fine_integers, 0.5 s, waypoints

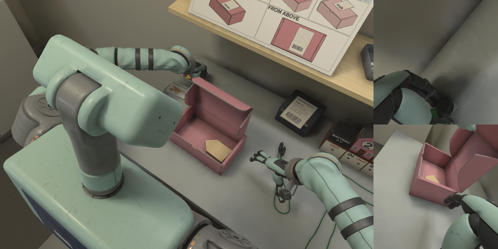R 374 -220 886, -21 1 -98, 50 86 -10, 81, tips 13 -31 89, 18 110 90, 3 110 91. L 624 183 813, 0 0 -100, -100 8 0, 28, tips 13 -19 104, 18 -59 105, 4 -60 105. Base. Camera -15 -226 1653, 45 32 -83, 59 -81 0
37371,-21958,88633,-7707,-28348,683,8060,1307,-3139,8862,1783,10979,8974,338,11032,9059,62396,18338,81328,-21326,23012,-43,2789,1313,-1886,10444,1797,-5910,10533,372,-5960,10511,0,0,0

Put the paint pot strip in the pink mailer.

37345,-21954,88643,-7707,-28345,693,8060,1358,-3140,8931,1797,11043,9000,333,11034,9052,62364,18355,81354,-21328,23012,-49,1212,1220,-2601,10453,1797,-4975,10543,374,-4992,10516,11,0,0
